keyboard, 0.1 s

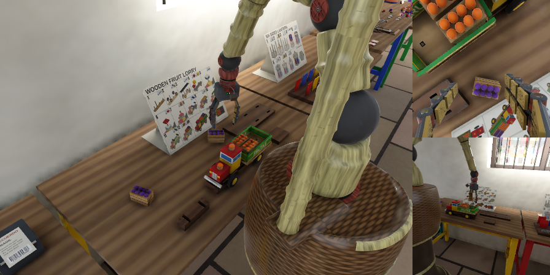R 106 732 1047, 0 100 0, -95 0 -30, 86. Base. Camera 871, 3 62 79, 100 -4 0

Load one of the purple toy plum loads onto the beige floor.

> a5 f12 w8 e3
